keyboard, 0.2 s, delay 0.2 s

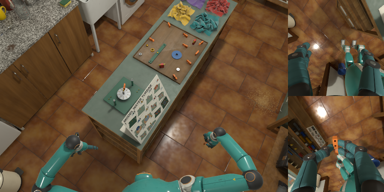R 474 1426 318, 0 100 1, 53 0 -85, 7, tips 0 -13 145, 12 10 147, -12 11 146. L -332 1290 229, 0 100 -1, 98 0 22, 126, tips 0 75 145, 12 -74 147, -12 -74 147. Base. Camera 1520, 2 91 42, 100 -2 0

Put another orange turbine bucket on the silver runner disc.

R> x7 B 1 36 -3.3
